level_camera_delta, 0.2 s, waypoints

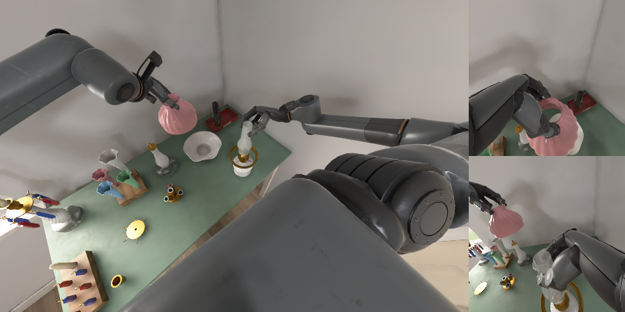R 49 450 418, -68 61 -40, -50 1 87, 31, tips 17 19 124, 25 66 124, 6 68 125, -13 42 57. L -211 327 432, 39 86 31, 61 1 -79, 54, tips 17 -9 124, 27 -80 125, 6 -78 125, -14 -43 56. Base. Camera 773, 0 84 54, 100 0 0

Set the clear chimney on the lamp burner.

R499510500501500498485t501515498i499493498m500492498r500499500 L500499500500500500485t501485499i499507499m500507498r500500500 B500500500
